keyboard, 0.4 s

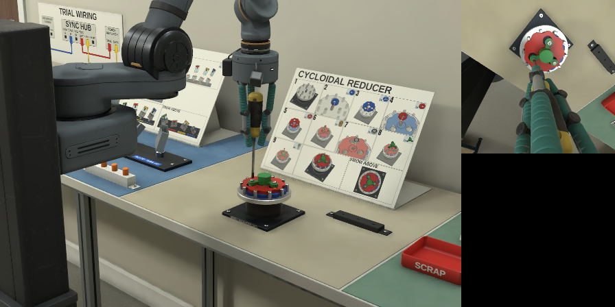R 57 466 1480, 1 100 0, 74 -1 67, 26. Base. Camera 655, 0 32 95, 100 -1 0

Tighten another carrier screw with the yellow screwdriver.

> d1 w2 q32 x26
